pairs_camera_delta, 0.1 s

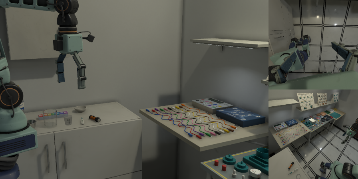R -229 -15 1019, 0 97 23, 66 17 -74, 138. Base. Camera 555, 0 -97 -23

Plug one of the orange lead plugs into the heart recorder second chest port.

position x=+0 y=+0 z=+0 | base forward=+4 left=-2 turn_left=-0.1
